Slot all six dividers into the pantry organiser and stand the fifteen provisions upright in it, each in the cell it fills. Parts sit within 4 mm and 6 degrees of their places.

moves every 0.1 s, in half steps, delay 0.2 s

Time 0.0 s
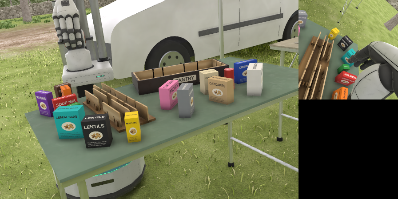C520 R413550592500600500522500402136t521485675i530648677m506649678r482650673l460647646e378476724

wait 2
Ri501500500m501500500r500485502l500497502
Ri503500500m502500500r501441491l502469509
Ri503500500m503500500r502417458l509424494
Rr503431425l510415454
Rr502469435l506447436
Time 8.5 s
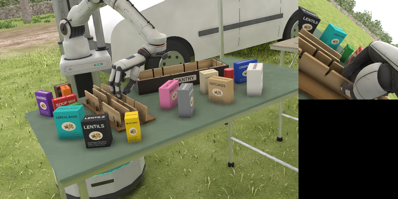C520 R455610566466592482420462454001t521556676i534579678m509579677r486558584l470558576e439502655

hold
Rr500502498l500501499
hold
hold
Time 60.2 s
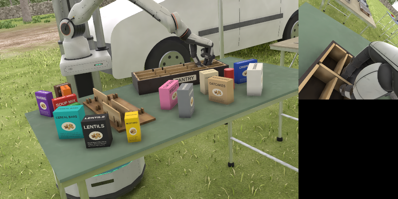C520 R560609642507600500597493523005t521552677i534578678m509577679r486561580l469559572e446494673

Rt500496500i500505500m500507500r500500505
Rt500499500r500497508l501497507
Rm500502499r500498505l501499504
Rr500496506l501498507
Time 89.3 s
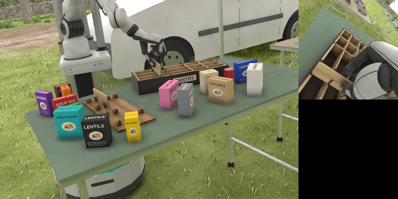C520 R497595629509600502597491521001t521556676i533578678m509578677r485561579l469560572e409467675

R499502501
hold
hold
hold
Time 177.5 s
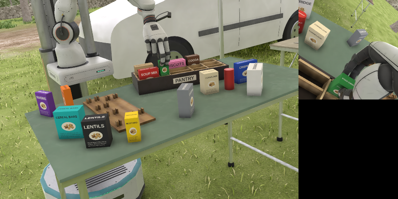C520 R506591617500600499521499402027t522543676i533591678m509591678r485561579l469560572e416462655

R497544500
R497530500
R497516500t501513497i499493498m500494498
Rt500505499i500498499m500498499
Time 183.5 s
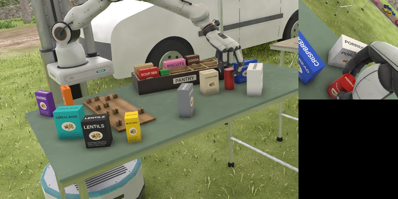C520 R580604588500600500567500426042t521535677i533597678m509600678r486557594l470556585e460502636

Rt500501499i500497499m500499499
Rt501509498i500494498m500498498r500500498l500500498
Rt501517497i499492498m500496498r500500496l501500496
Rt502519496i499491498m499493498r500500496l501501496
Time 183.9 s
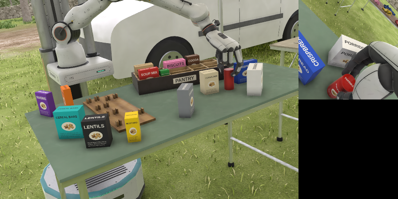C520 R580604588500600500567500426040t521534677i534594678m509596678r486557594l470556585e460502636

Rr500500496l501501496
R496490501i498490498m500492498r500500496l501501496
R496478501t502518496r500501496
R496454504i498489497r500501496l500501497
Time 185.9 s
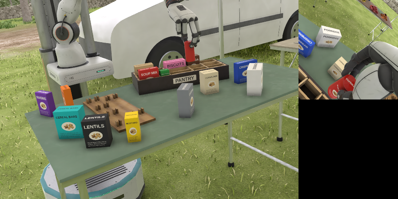C520 R536571619502600499543499410036t522537676i534592678m509597678r486561579l469559572e420463655

R414496560501516504500
R415498559501516504500
R416498560503516503500
R424502553503514503500
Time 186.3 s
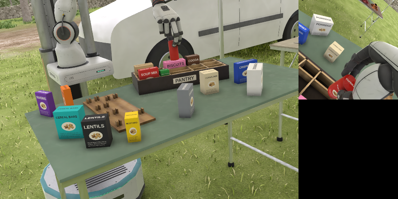C520 R518571633501600499531499405036t522537676i534592678m509597678r486561579l469559572e408459659

R432508545501512504500
R454514530501508504500
R475514518501506504500
R490510507
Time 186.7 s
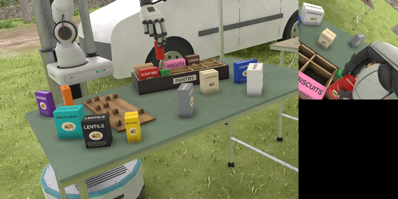C520 R502572644501600499522499402036t522537676i534592678m509597678r486561579l469559572e400458660

R496502501501500501500
hold
R499498499t500519495
hold
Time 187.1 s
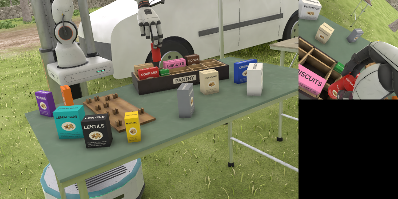C520 R500574645500600499520499402036t522537676i534592678m509597678r486561579l469559572e401458660

hold
R499500499
hold
R499500499
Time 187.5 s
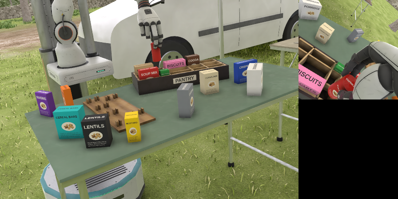C520 R500574645500600500520500402035t521538676i534592678m509597678r486561579l469559572e401458660

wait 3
R500498500
R503500500
R504506502499500501500
R504514502497500503500
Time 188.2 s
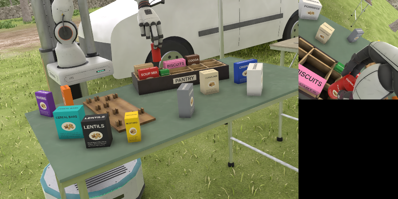C520 R501574645500600500520500402035t521538676i534592678m509597678r486561579l469559572e402458660

R503526500
R501536499
R499540499500500500500
R497536500
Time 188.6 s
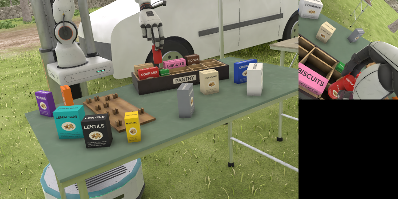C520 R502579645498600498520499402035t521538676i534592678m509597678r486561579l469559572e407459661

R497528500
R497518500
R499512499
R499506499
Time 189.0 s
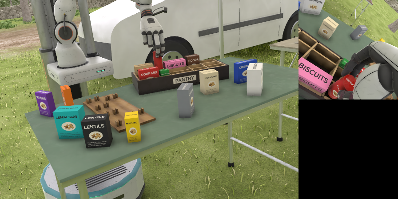C520 R502586645498600498520499402035t521538676i534592678m509597678r486561579l469559572e411460662

hold
hold
hold
hold
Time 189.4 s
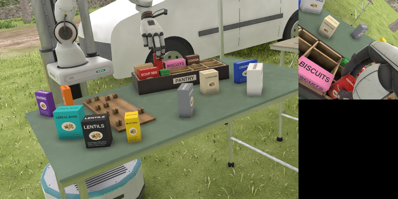C520 R502588645498600498520499402035t521538676i534592678m509597678r486561579l469559572e411460662

R499500499500502500500
R499504499500506500500
R497510500500508500500
R497516500500510500500
R499528499500510500500
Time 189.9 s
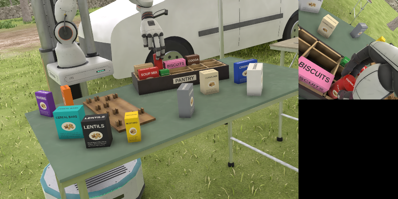C520 R502589645498600498517498401035t521538676i534592678m509597678r486561579l469559572e413461663

R500538500
R499542499500502500500
R497538500
R497524500
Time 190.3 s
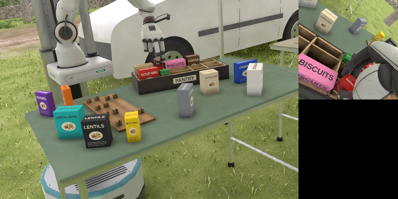C520 R502597645498600498512498401035t521538676i534592678m509597678r486561579l469559572e419463664

R497512500t501514497i499495499m500491497
R499502499t500505499i500498500m500497499
Rt500499500i500501500m500501500
Rt500499500i500501500m500501500
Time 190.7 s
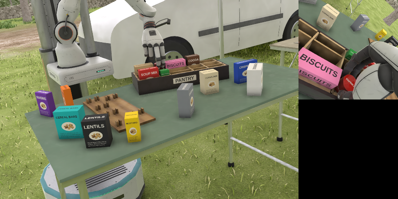C520 R502601645498600498512498401036t521537676i534592678m509597678r486561579l469559572e422464664

Rt500498500i500502500m500502500
Rt500498500i500502500m500502500
Rt500495500i500507500m500505500r500499502l500499502
Rt500495500i499509500m500505500
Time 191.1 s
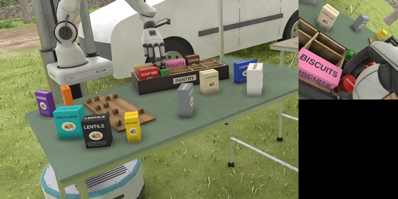C520 R502601645498600498512498401041t521535677i534594678m509600678r486561579l469559572e422464664

Rm500502500r500497508l501497507
Rr500498505l501498504
Rr500496506l501498507
Rr500497505l501499506
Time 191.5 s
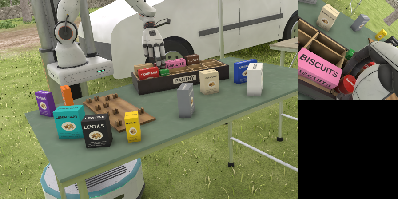C520 R502601645498600498512498401052t521530677i533603678m509603678r486558586l469556578e422464664

hold
Rr500500503
Rr500501502l500500501
R499496499
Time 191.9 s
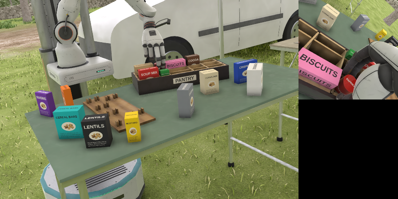C520 R502601645498600498512498401052t521530677i533603678m509603678r486556592l470555584e422464664

R499482499r500501502
R497466497t500497500i500503500m500503500
R499448484500496500500
R501440466500492500500i500503500m500503500
R504450438500486500500
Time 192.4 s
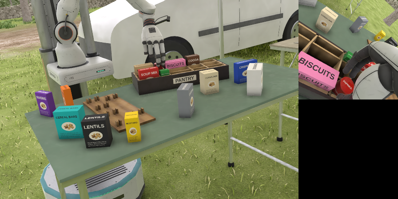C520 R502594644498600498513498401056t521528677i533605678m509605678r486557594l469555584e417462663

R505470412501478501500
R505486398500476500500
R504492391499474499500
R500496390499474499500
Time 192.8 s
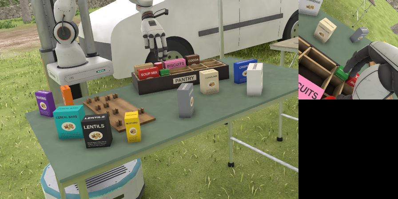C520 R503587627497600499528500404058t521527677i533607678m509607678r486557594l469555584e409459657

R497498390500476497500
R496500391500476497500
R494500392499476499500
R490500394497476497500
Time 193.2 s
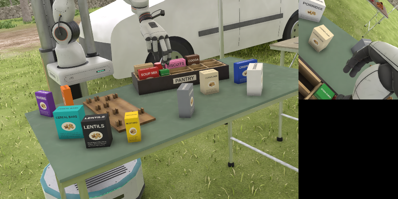C520 R504586602498600500546502411058t521527677i533607678m509607678r486557594l469555584e406459651

R488502398497478497500
R487502408497480497500
R488502420499482499500
R487502437499486499500
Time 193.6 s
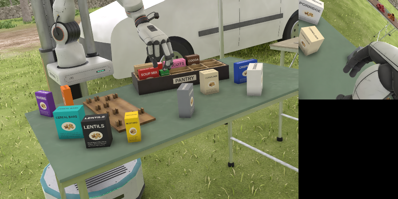C520 R502587580498600500561501421059t521527677i533607678m509607678r486557594l469555584e407460644

R489500447497490497500
R490498454499490499500
R490498460499492499500
R490498463499492499500
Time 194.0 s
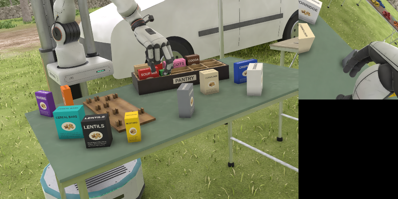C520 R500588568498600500569501428059t521527677i533607678m509607678r486557594l469555584e409461639

R488500467500492500500
R492500469499494499500
R491500470499494499500
R488500470500492500500
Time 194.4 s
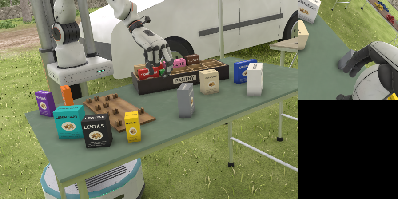C520 R499588561499600500573501432059t521527677i533607678m509607678r486557594l469555584e409462635

R488498467500492500500
R488500467499492499500
R488500467499490499500
R487500463500490500500
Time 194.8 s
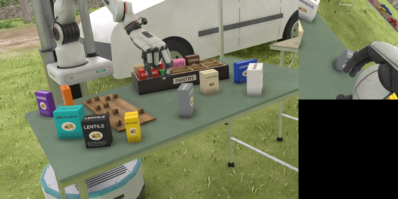C520 R497588554499600500577500436059t521527677i533607678m509607678r486557594l469555584e410464631

R486500456500488500500
R482502449500486500500
R477502441499484499500
R473502431499482499500
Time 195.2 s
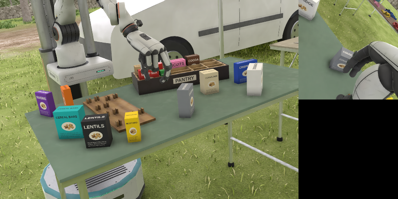C520 R494589544499600500583501444059t521527677i533607678m509607678r486557594l469555584e411466625

R468502420500478500500
R464504413500474500500
R459504404499472499500
R454504403500470497500
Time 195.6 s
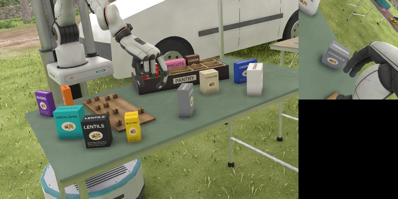C520 R488590527499600500591501459059t521527677i533607678m509607678r486557594l469555584e411473612

R454504403501468499500
R456506407500470500500
R457506411499470499500
R461506424499474499500
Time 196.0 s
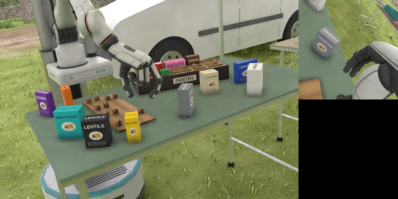C520 R478592505499600500598501482059t521527677i533607678m509607678r486557594l469555584e410487594

R466506435500478500500
R478504457500484500500
R488502476499492499500
R496498490499498499500
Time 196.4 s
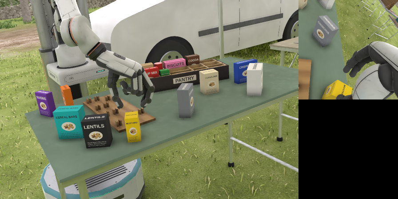C520 R471593491500600501600500500059t521527677i533607678m509607678r486557594l469555584e409504581

hold
hold
hold
hold
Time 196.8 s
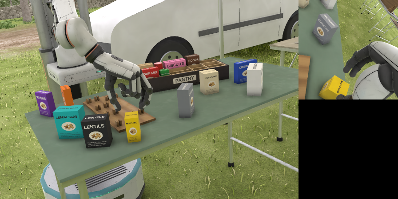C520 R471593489500600500600500501059t521527677i533607678m509607678r486557594l469555584e409506580

hold
R498498504
hold
R500496503
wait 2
